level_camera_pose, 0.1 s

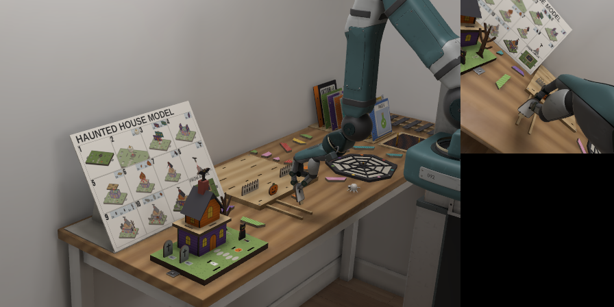R 218 718 1689, -6 100 5, -76 -8 65, 0, tips 21 55 118, 22 67 127, 5 37 70. Base. Camera 1620, 1 35 94, 100 -3 0
R554679672494600505424492565000t500500500i500500500m500500500 B500500500

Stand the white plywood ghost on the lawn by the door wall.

Rt500506497i499492498 B557500502
